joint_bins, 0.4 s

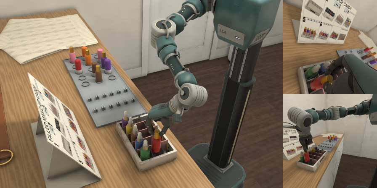R joints 81 -8 -99 59 58 -104 131, 584 101 151, 0 -1 -100, 46 -89 1, 14, tips 15 32 124, 24 61 125, 6 62 125, -10 42 56, -22 41 51. Torso joints 819. Base. Camera 1141 661 913, -52 -61 -60, -77 64 2

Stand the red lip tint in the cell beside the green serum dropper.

111 125 131 117 110 134 125 1 128 128 128 128 128 128 128 128 128 128 128 128 128 128 128 128 128 128 128
